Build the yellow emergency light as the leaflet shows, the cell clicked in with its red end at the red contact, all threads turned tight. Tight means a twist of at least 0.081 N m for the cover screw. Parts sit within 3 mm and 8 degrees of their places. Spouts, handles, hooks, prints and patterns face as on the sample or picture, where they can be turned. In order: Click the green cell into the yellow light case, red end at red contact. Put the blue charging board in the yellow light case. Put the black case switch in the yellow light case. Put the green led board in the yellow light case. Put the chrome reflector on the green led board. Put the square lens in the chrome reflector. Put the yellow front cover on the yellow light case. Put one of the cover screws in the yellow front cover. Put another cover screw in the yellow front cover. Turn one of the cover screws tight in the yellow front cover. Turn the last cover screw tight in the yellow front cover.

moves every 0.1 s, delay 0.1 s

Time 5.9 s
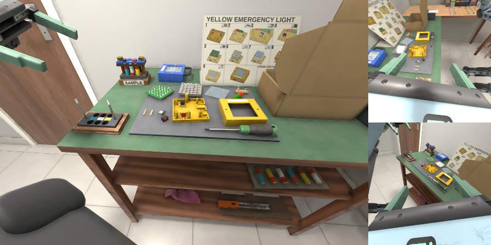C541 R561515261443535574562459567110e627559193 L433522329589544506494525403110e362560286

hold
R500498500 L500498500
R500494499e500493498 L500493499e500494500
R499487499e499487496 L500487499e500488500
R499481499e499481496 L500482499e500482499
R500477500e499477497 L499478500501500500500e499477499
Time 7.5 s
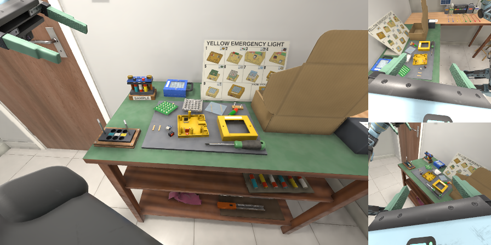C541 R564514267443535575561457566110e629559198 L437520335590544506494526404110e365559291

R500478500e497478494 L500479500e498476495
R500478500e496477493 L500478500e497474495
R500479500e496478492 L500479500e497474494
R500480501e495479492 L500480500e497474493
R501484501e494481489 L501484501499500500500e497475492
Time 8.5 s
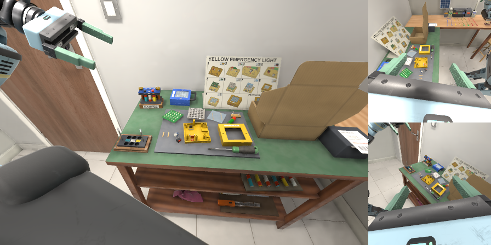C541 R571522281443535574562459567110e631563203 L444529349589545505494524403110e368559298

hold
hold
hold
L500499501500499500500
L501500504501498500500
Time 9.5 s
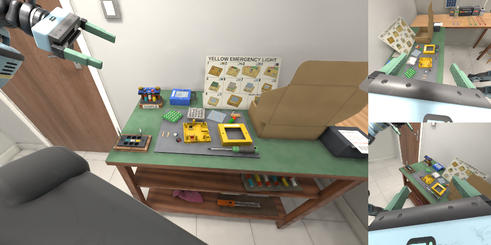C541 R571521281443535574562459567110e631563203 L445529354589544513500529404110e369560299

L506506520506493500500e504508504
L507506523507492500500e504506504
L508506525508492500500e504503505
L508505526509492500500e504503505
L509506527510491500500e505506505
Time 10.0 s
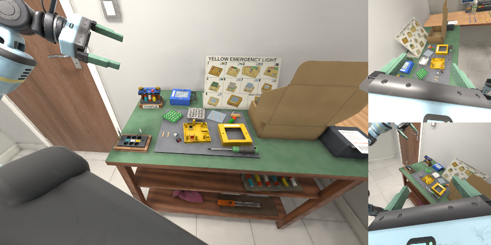C541 R571521281443535574562459567110e631563203 L449533366586542530513540409110e370561301

L509503528512491501500e506506506
L510502528514491501500
L512502528515492501500
L513498527517492502500
L514496525518493502500
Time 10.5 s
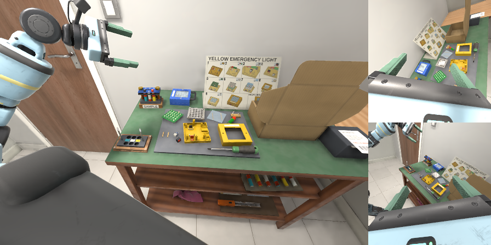C541 R571521281443535574562459567110e631563203 L455535381578533553525561425110e374565304

L517494522520494502500e507503507
L519491519522495502500e507502507
L522487514524497503500e509503508
L526485509525498503500e510504509
L529482503527499503500e510503509
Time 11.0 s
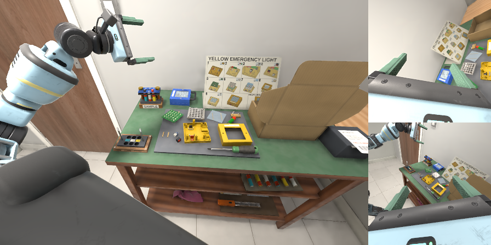C541 R571521281443535574562459567110e631563204 L465530392572511569527587458110e379567309

R500500500 L532482497528501504500e511503510
L534477489531503504500e512501510
L535476482533504505500e511501509
L535475475535505506500e511500509
L535476468537505507500e511501509
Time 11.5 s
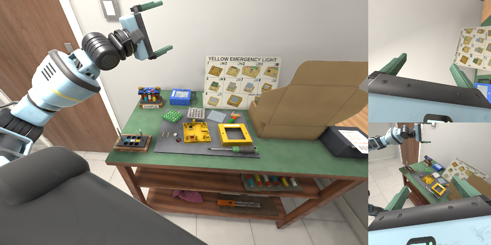C541 R571521281443535574562459567110e631563204 L483518386575479563519598511110e385568314

L534478461539505507500e511501508
L533482455540506507500
L532486449541506508500
L532493445541507508500
L531499441541508508500e510497507
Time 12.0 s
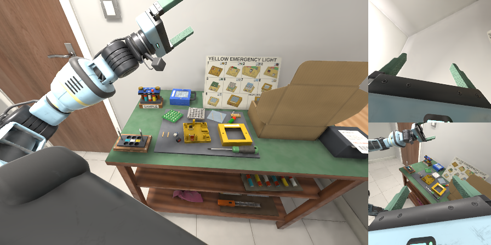C541 R571521281443535574562459567110e631563203 L501509363585455528511566574110e391569319

L530508439542509508500e511498507
L528516437542509508500e511498507
L524523439542510508500e511497507
L521530442542510508500e511497507
L517536446542511508500e511497507
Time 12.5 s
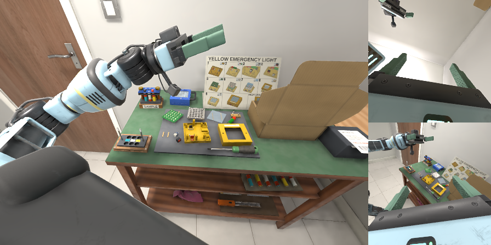C541 R571521281443535574562459567110e631563204 L516517330591465479521497598110e397568323

L513542451541511508500e511497507
L510546457540511508500e511496507
L507549464540511508500e512495506
L504550472539511509500e512495506
L501551480538511509500e512495506
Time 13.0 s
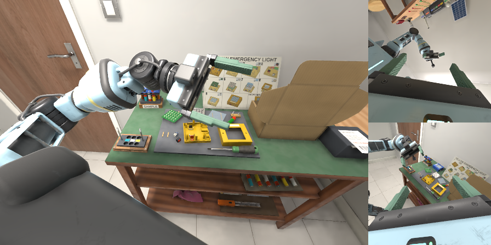C541 R571521281443535574562459567110e631563204 L522540306586507449543437564110e403566326

L499552488536511509500e511495506
L496548495535511509500e511494505
L495545501534510510500e511494504
L494542507533509510500e511494504
L493538511531509510500e510495504
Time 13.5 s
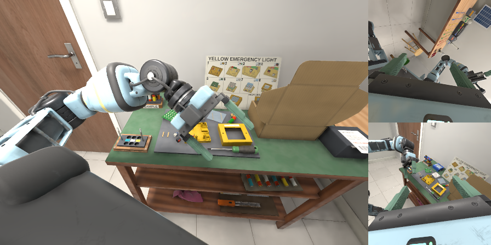C541 R571521281443535574562459567110e631563204 L521567303570555454563423504110e409564329

L492534515529508510500e509495504
L492528519528507509500e509494504
L492523521526506509500e509495504
L492519521525505509500e509495503
L493514522523505508500e508495502
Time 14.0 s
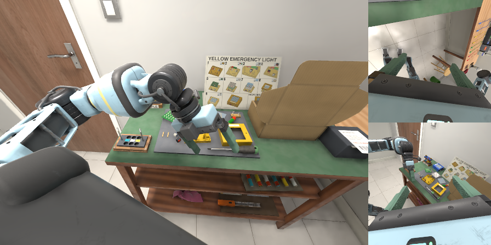C541 R571521281443535574562459567110e631563203 L516583312553583483573445459110e414561331

L493511522521504508500e507496502
L493508521520503508500e507496503
L494504520518503507500e507496502
L494502518516502506500e506496502
L495501517514502506500e505496501
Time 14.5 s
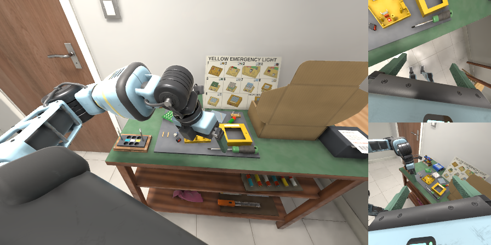C541 R571521281443535574562459567110e631563204 L513588323540591512574475438110e418559333

L495501515512501505500e505498501
L496498513511501504500e504497501
L496500510509501504500e504498501
L498497508508500503500e503497501
L498498506506500502500e502498500
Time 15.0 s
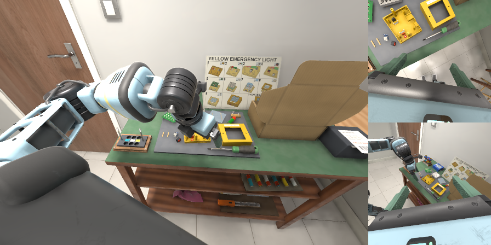C541 R571521281443535574562459567110e631563204 L510587330533589530574495433110e420557333

L498499504504500502500e500500501
L499499503
hold
hold
hold
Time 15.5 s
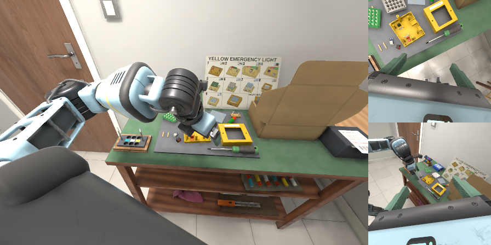C541 R571521281443535574562459567110e631563203 L510587332531588535574500433110e421557333

hold
B507499504
B520497512
B534495521
L503503505 B545493528
B554492532
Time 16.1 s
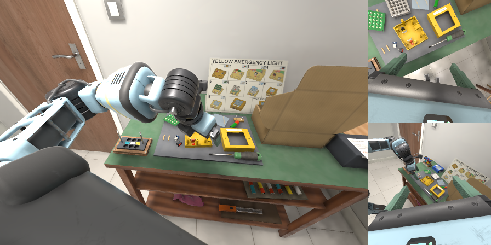C541 R571521281443535574562459567110e630563201 L510586332531588535574500433110e421557333

B559491536
B562491537
B560491537
B554492533
B546494529
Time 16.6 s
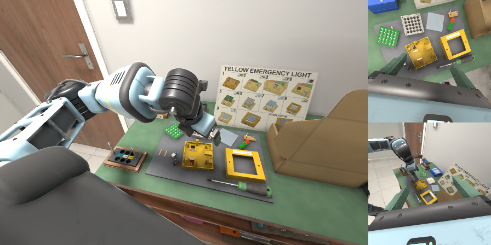C541 R571521281443535574562459567110e629563199 L510587332531589535575500433110e420557331

B535495522
B523496514
hold
hold
hold
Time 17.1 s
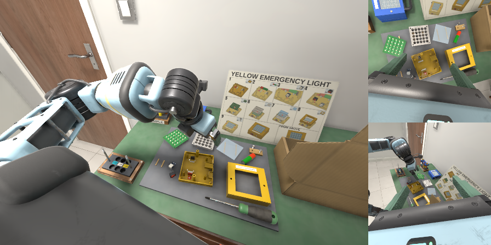C541 R571521281443535574562459567110e631563203 L510587332531589534575500433110e420557332

hold
hold
hold
hold
hold
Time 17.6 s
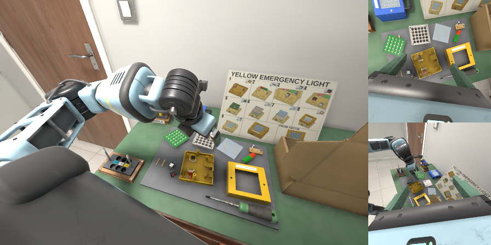C541 R571521281443535574562459567110e631563203 L510587332531588535575500433110e420557333

L505504500499501501481
L513509501498502502462
L523516501496503504500
L531521501494504506465
L538527501493506508500
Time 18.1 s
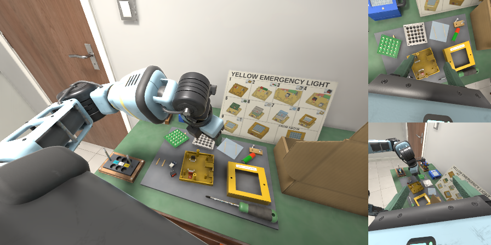C541 R571521281443535574562459567110e631563203 L517592332528591530572500431067e427558334

L543531502492507509475
L546533502492507509500
L546532502492507509485
L545532502493507509500
L542531502493506508500
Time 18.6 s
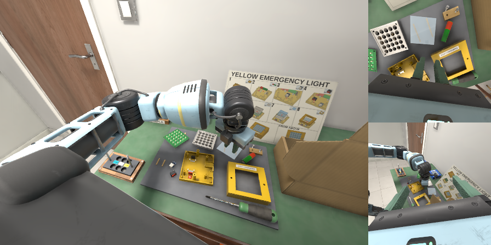C541 R571521281443535574562459567110e631563203 L540608333515598512563500422024e453564332

L534527502495505507500
L526522502496504506500
L516516502
L508510501499501501500
L503504501
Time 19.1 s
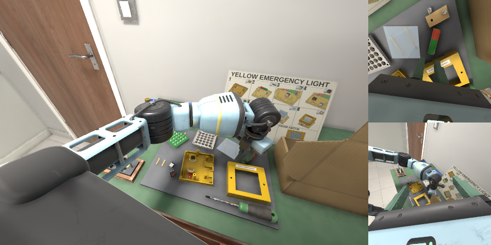C541 R571521281443535574562459567110e631563204 L555621334505600503557500418024e475566324

L501501500
hold
hold
L502502502
L505503504
L509506505
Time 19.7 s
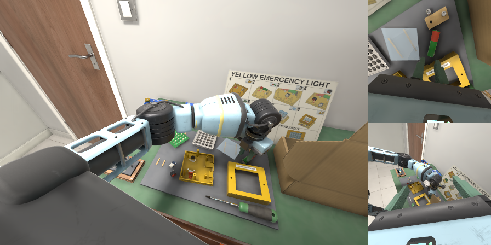C541 R571521281443535574562459567110e631563204 L556622335505600503557500418024e477567323

L512508507
L513511508
L513512509
L510512507
L507511505
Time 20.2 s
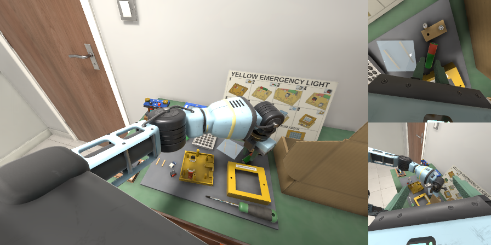C541 R571521281443535574562459567110e631563203 L562627339505600503557499418024e485567318

L504510502
L501508500
L500506501
L500504501
hold
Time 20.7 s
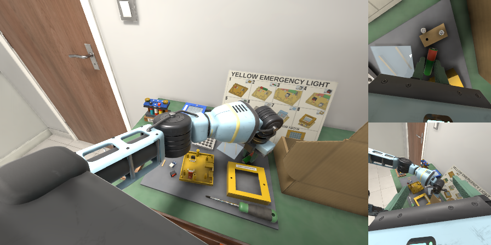C541 R571521281443535574562459567110e631563203 L564631340505600503557500418024e488569315

hold
L500500500500500501489
hold
hold
hold
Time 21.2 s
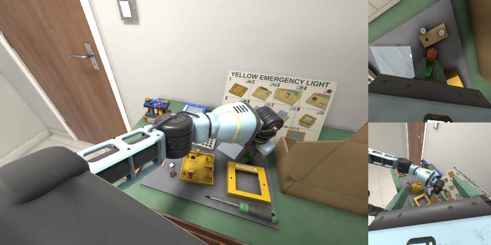C541 R571521281443535574562459567110e631563204 L564632340504600503557500418018e489569314

L500500500500499500493
L500500500500499500504
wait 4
L500494500
L500488500500501500500
R500500500 L499481500500502499500
